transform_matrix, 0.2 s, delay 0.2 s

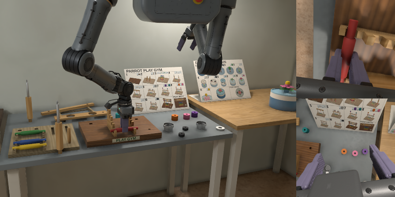R 408 -257 435, 47 17 -87, 34 -94 0, 94. L 185 155 63, 0 0 -100, 100 5 0, 19. Base. Camera -1145 481 615, 91 -30 -28, -31 -95 3
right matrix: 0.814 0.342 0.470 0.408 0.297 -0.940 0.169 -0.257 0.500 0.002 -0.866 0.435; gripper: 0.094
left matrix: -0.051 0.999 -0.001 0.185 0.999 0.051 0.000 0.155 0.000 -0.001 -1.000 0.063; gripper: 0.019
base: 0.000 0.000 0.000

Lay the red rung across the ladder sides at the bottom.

left matrix: -0.051 0.999 0.001 0.186 0.999 0.051 -0.002 0.155 -0.002 0.001 -1.000 0.057; gripper: 0.033
